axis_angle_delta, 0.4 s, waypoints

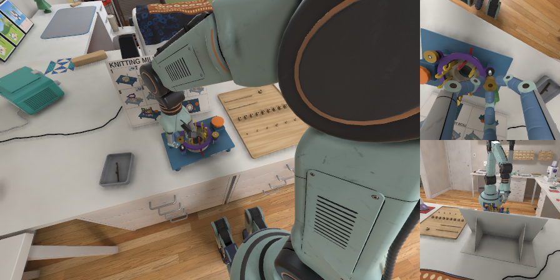R 388 195 169, 0 0 -100, 11 99 0, 21, tips 0 -18 146, 17 10 146, -16 9 146. Camera 50 189 642, 53 -16 -83, -30 -96 0

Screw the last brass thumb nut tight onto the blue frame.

position: 0.3 0.0 -2.5; gripper: 0.6; thumb: 0.0 1.1 -0.5; index: -1.4 -0.8 -0.7; middle: 1.3 -0.6 -0.6
